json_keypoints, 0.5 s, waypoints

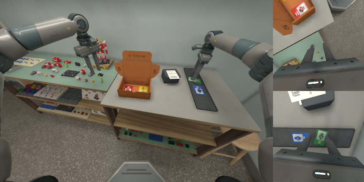R 755 -470 76, -1 -1 -100, 95 -31 -1, 62. L 667 274 161, 0 0 -100, -86 50 0, 40. Base. Head 0 45. Camera 138 -1 498, 70 0 -71, 0 -100 0
{"right": {"points": [756.7, -468.9, 196.2, 716.5, -457.4, 76.5, 794.3, -483.1, 75.9]}, "left": {"points": [667.0, 273.7, 280.9, 641.0, 289.0, 160.9, 692.9, 258.9, 160.8]}, "base": [0.0, 0.0, 0.000], "head": [0.001, 0.784]}

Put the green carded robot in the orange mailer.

{"right": {"points": [766.2, -492.2, 182.3, 729.3, -475.5, 62.1, 804.0, -509.0, 62.4]}, "left": {"points": [667.1, 275.0, 280.6, 641.0, 290.2, 160.6, 692.8, 260.0, 160.5]}, "base": [-0.1, 1.0, 0.001]}
